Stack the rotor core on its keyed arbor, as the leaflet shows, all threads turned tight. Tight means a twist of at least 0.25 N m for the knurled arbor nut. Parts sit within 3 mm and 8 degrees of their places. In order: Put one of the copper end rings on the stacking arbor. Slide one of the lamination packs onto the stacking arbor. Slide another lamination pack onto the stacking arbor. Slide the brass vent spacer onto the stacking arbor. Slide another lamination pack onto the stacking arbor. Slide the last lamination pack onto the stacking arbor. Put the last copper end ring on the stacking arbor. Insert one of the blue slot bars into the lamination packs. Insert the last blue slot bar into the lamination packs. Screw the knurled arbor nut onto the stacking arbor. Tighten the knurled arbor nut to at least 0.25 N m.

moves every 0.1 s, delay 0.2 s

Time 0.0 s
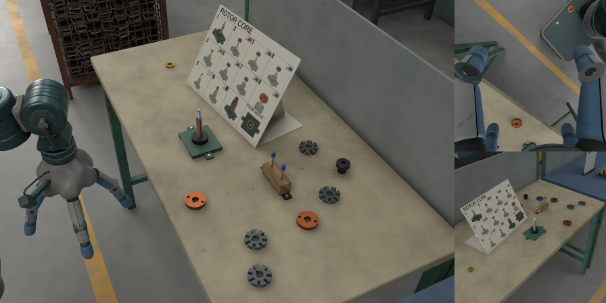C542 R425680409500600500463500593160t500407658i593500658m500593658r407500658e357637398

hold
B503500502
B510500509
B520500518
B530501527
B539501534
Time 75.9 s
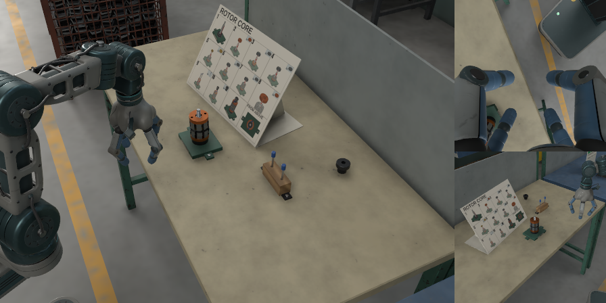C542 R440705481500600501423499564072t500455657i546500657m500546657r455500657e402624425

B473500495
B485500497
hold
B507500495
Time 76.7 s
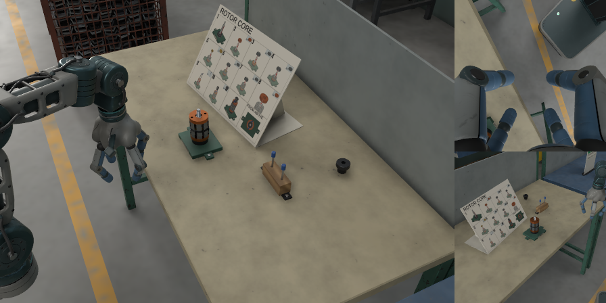C542 R436705469500600501426500567072t500455657i546500657m500546657r455500657e392624412

B554498461
R501500500 B560498460
B564498456
B565497454
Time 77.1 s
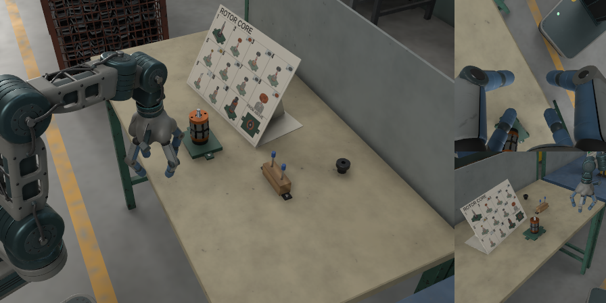C542 R458705473500600501434500575072t500455657i546500657m500546657r455500657e407624421

B564497454
B561497458
B556498462
B550498466
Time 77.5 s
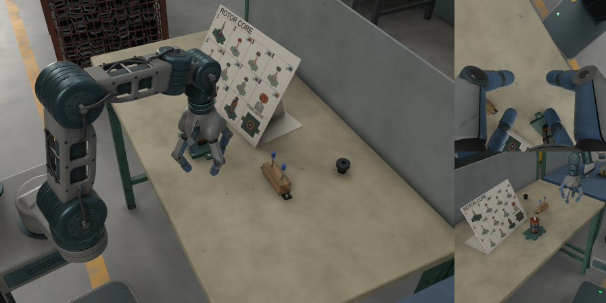C542 R486705475500600500445500584072t500455657i546500657m500546657r455500657e428624430

B543499471
B533499478
B522499485
R498499500 B511500492
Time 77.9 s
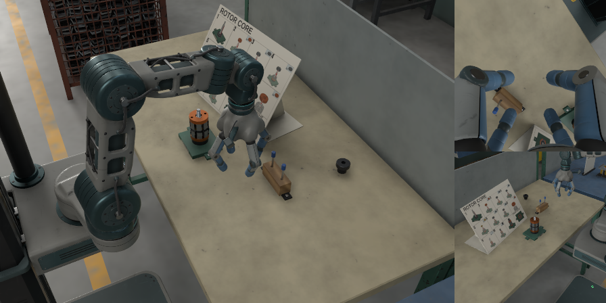C542 R507705474500600500454499589072t500455657i546500657m500546657r455500657e446624436

hold
hold
hold
hold
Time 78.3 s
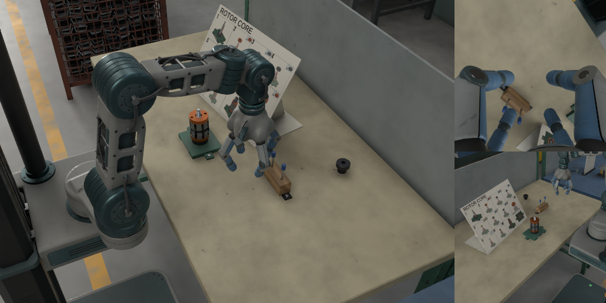C542 R511705474500600500456499590072t500455657i546500657m500546657r455500657e451624438

Ri501500501r499500500
Rt500492503i513500503m500508503r489500502
Rt500477504i537500503m500524504r459500501
Rt500465502i556500494m500536502r439500492
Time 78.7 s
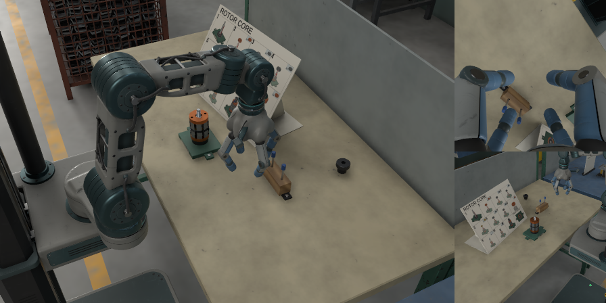C542 R511705474500600501456500590073t500454657i547500657m500546657r454500657e451624438

Rt500462498i556500485m500538498r445500487
Rt500474496i538500484m500527496r463500484
Ri520500488r481500488
Ri514500490m500506498r486500489
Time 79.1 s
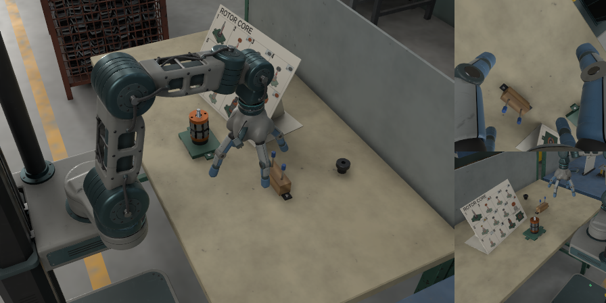C542 R511705474500600500456500590151t500414660i604500652m500584660r394500652e451624438

Ri510500492
R501500502500501500500t500507500i507500494m500494500r494500495
R505500509500504500500t500512500m500488500
R511501518500509500500t500511500
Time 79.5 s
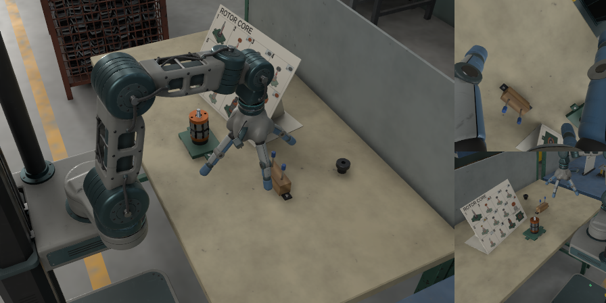C542 R511705474500600501456500590160t500407658i622500640m500593658r378500640e451624438

R518502530500519500500t500511499m500490499
R524503539500529500500t500511500m500490500
R528505546500535500500t500511500m500489500
R528508547500537500500t500512500m500489500
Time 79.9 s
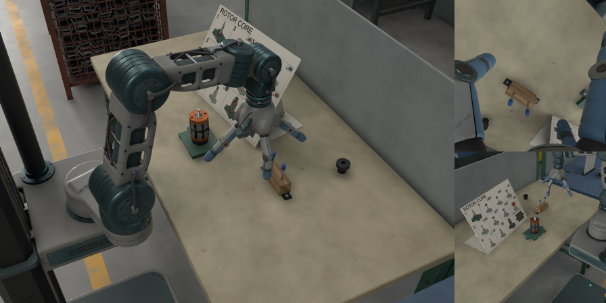C542 R517705483500600500476499597138t500422657i624500638m500579658r376500638e457625442

R524511540500530500500t500512500m500489500
R519513530500521499500t500512500m500489500
R512513518500511499500t500512500m500489500
R506511508500504499500t500512500m500489500
